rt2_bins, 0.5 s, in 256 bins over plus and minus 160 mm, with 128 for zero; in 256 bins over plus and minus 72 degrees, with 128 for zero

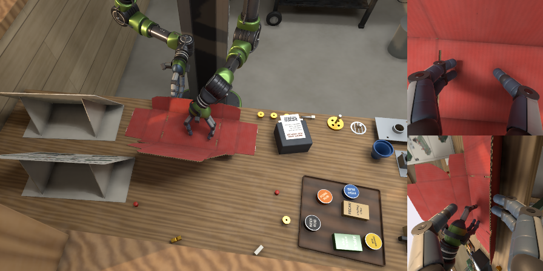R 388 -85 98, 82 -10 -57, -57 7 -82, 64, tips 0 -42 146, 12 41 146, -12 38 147. L 532 30 22, 42 0 -91, -12 -99 -5, 66, tips 0 42 145, 12 -41 146, -12 -41 146. Base. Camera 1144 141 1057, -50 -8 -86, -8 100 -4

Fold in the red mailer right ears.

0 104 131 146 128 128 128 123 128 128 128 128 128 128 128 130 128 128 128 128 128 128 128 114 128 128 128 128 128 128 128 127 128 128 128 128
